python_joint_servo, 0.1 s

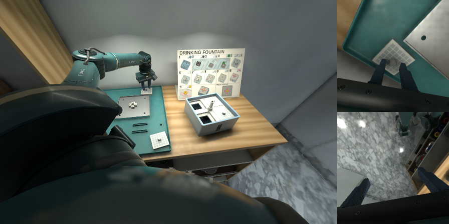R joints -4 118 34 124 -50 96 -134, 295 -294 320, 0 0 -100, 0 100 0, 110. L joints 89 69 -106 57 -91 72 -112, 469 627 44, 3 17 -98, -98 22 0, 32. Torso joints 353. Base. Head 43 46. Camera 88 56 483, 51 48 -71, 69 -73 0
right.servo_j([-0.064, 2.067, 0.600, 2.160, -0.870, 1.675, -2.342])
right.gripper.move(0.110)
left.servo_j([1.549, 1.197, -1.842, 1.003, -1.586, 1.255, -1.957])
left.gripper.move(0.032)
torso.move(0.353)
base.move(0.000, 0.000, 0.000)
head.move(0.757, 0.795)

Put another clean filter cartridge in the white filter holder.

left.servo_j([1.526, 1.190, -1.843, 0.993, -1.579, 1.233, -1.958])
